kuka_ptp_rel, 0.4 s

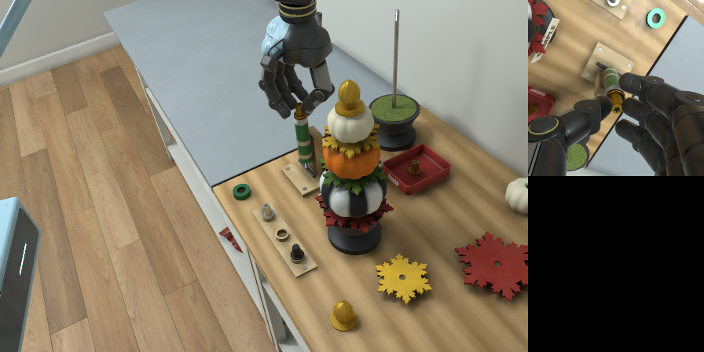R joints -9 45 36 95 -25 50 -77, 628 422 200, -7 7 -100, -65 75 10, 10, tips 0 -17 176, 30 11 177, 0 16 179, -30 11 177. Torso joints 543. Camera 479 -327 730, 5 73 -68, 97 -21 -15

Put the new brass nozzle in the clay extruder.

PTP_REL {A1 -0.12, A2 0.23, A3 -0.13, A4 0.01, A5 -0.12, A6 -0.23, A7 0.08}
GRIP(0.0)
SET_ring({ring_x 0.0, ring_y 1.3, ring_z 1.0})
